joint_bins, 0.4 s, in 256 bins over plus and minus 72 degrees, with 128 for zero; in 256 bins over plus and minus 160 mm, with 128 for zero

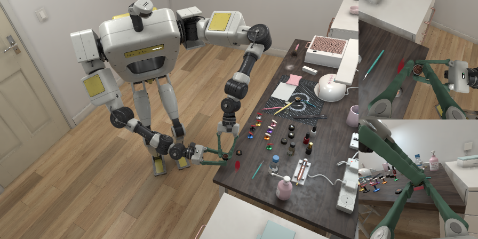R joints 70 -9 -62 45 -1 19 -151, 690 251 791, 51 86 0, 86 -51 0, 30. L joints 131 45 -124 102 -29 -13 -69, 694 253 827, 49 -30 -82, -52 -86 0, 28. Torso joints 363. Camera 1503 -38 1927, -71 9 -69, 23 96 -12

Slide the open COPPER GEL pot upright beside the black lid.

128 128 128 128 128 128 128 115 128 128 128 128 128 128 128 1 128
